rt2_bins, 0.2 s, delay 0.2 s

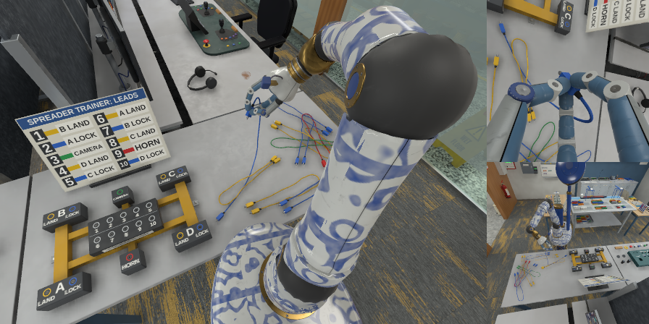R 477 -4 1159, 17 62 -76, 99 -10 14, 5, tips 0 -5 144, 11 5 146, -12 4 146. Base. Camera 11 134 1583, 56 -13 -81, -23 -97 0

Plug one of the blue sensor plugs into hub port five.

0 132 123 156 121 104 142 255 128 128 128 128 128 128 128 128 128 128 128 128
